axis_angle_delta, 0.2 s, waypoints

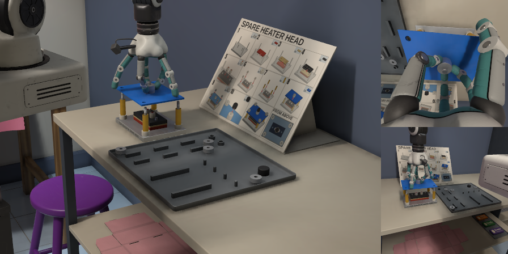R 556 201 124, 0 0 -100, 89 46 0, 26, tips 0 -20 146, 90 -29 145, 12 17 146, -13 17 146, -90 -29 145. Base. Camera -484 -1125 645, 63 69 -36, 74 -67 1

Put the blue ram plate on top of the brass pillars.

position: 0.0 -0.1 0.0; rotation: -0.04 0.04 1.00 0.5; gripper: 1.1; thumb: 0.0 2.2 -1.4; index: 0.0 0.0 0.0; middle: -1.2 -1.7 -1.2; ring: 1.2 -1.7 -1.2; little: 0.0 0.0 0.0
base: 0.0 0.0 0.0
